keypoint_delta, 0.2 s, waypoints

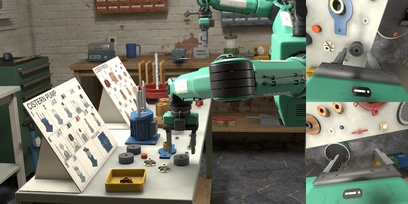R 250 199 2111, 0 100 0, 18 0 98, 110. L 75 472 1329, -1 100 -1, 98 0 -17, 66. Base. Camera 521, -1 23 97, 100 4 0

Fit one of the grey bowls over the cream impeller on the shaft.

R500500500 L499519499501499501501499501
